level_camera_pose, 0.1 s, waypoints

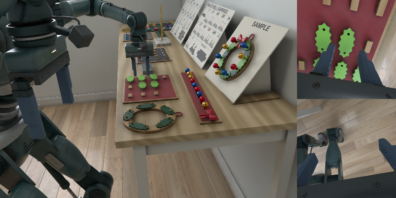R -178 208 404, 0 100 0, -11 0 -99, 110. L -54 376 1036, 0 100 0, -100 0 -2, 42. Base. Camera 1253, -3 43 90, 100 7 0
R455552351500600500489500401110 L486594509500600500400500498042 B500500500

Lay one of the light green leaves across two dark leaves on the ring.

L486597510500600500400500496043 B499500500
